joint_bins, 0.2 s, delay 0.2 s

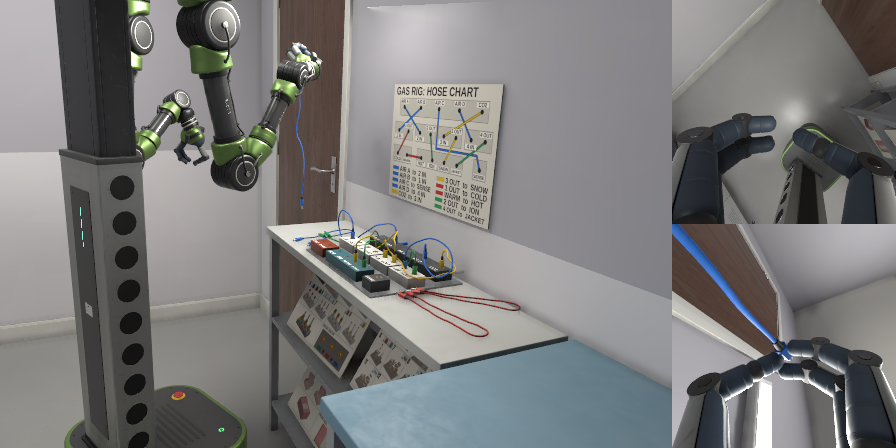R joints -2 6 142 24 -50 -67, 539 -71 1471, 47 73 50, -88 33 34, 0, tips 0 -9 130, 12 12 132, -12 1 127. L joints 26 -14 140 27 -109 100, 358 339 1059, 11 33 -94, 48 -84 -24, 16, tips 0 17 130, 12 -16 131, -12 -16 130. Torso joints 744. Base. Camera -692 -1406 1334, 71 66 -24, 69 -72 3

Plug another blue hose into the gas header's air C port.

127 128 128 127 128 128 1 128 128 128 128 128 128 128 128 128 129 128 128 128 128 128 33 128 128 128 128 128 128 128 128 128 128 128 128 128
